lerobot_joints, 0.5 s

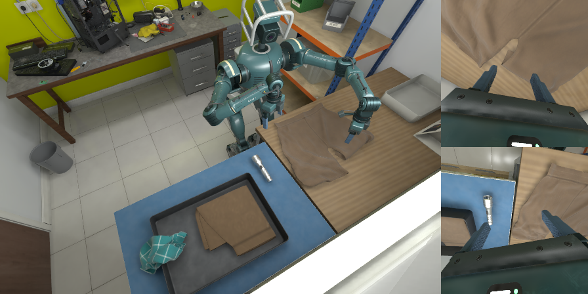R joints 96 40 -62 111 100 -113 52, 408 -155 239, 15 6 -99, -36 93 0, 110. L joints 102 20 -96 52 97 -92 64, 623 180 148, 8 1 -100, -53 84 -4, 72. Torso joints 285. Base. Camera 905 -645 1021, -50 21 -84, 44 90 -4
{"right_j1.pos": 96.4, "right_j2.pos": 40.4, "right_j3.pos": -61.6, "right_j4.pos": 110.6, "right_j5.pos": 99.5, "right_j6.pos": -112.6, "right_j7.pos": 51.5, "right_grip.pos": 100, "left_j1.pos": 102.2, "left_j2.pos": 20.1, "left_j3.pos": -95.9, "left_j4.pos": 51.8, "left_j5.pos": 97.1, "left_j6.pos": -92.2, "left_j7.pos": 63.8, "left_grip.pos": 65, "t1.pos": 284.9, "forward.pos": 0.0, "left.pos": 0.0, "turn_left.pos": 0.0}

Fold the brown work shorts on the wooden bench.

{"right_j1.pos": 96.5, "right_j2.pos": 40.4, "right_j3.pos": -61.5, "right_j4.pos": 110.5, "right_j5.pos": 99.6, "right_j6.pos": -112.6, "right_j7.pos": 51.5, "right_grip.pos": 100, "left_j1.pos": 98.9, "left_j2.pos": 16.9, "left_j3.pos": -96.7, "left_j4.pos": 46.9, "left_j5.pos": 97.3, "left_j6.pos": -90.8, "left_j7.pos": 82.0, "left_grip.pos": 51, "t1.pos": 284.9, "forward.pos": 0.0, "left.pos": 0.0, "turn_left.pos": 0.0}
